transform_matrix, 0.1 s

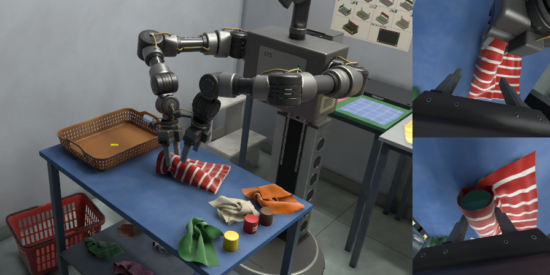R 538 -150 55, 12 32 -94, -93 -29 -21, 59. L 540 -65 123, 7 -23 -97, -96 -29 0, 84. Base. Camera 1591 918 947, -67 -58 -47, -68 73 7
right matrix: 0.339 -0.934 0.115 0.538 -0.903 -0.288 0.320 -0.150 -0.266 -0.212 -0.940 0.055; gripper: 0.059
left matrix: 0.277 -0.958 0.073 0.540 -0.930 -0.286 -0.231 -0.065 0.242 -0.004 -0.970 0.123; gripper: 0.084
base: 0.000 0.000 0.000

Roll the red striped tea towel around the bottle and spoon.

right matrix: 0.340 -0.933 0.115 0.538 -0.902 -0.290 0.319 -0.151 -0.264 -0.212 -0.941 0.055; gripper: 0.049
